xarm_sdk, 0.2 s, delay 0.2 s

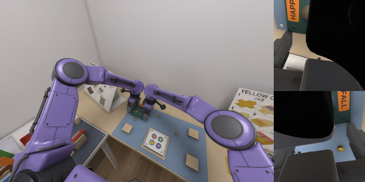R 536 110 47, 1 2 -100, 100 -9 1, 94. L 548 245 50, 2 20 -98, -100 9 0, 94. Base. Camera 130 34 590, 71 29 -64, 38 -92 0
right.set_servo_cartesian([536.2, 110.0, 47.2, 179.5, -1.3, 84.6])
right.set_gripper_position(849)
left.set_servo_cartesian([548.3, 245.3, 50.3, -179.9, 11.6, -95.3])
left.set_gripper_position(849)
base.move(0.0, 0.0, 0.0)

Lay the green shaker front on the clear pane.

right.set_servo_cartesian([453.9, 28.6, 59.2, 179.8, -1.1, 84.7])
right.set_gripper_position(850)
left.set_servo_cartesian([466.2, 158.7, 60.5, -179.9, 5.7, -95.7])
